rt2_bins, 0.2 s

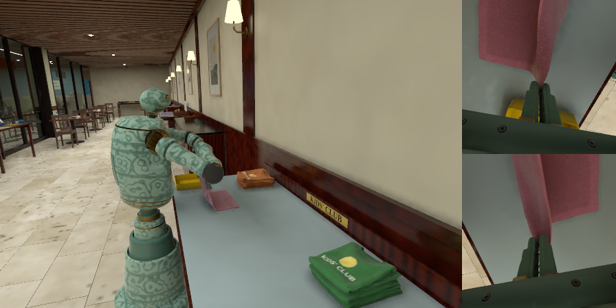R 316 -183 144, 8 -1 -100, 99 -9 8, 4. L 339 65 144, 7 0 -100, -99 8 -7, 4. Base. Camera -90 -1534 659, 36 90 -23, 92 -38 -3

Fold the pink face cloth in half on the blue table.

0 128 128 127 128 128 128 241 128 128 128 128 128 128 255 128 128 128
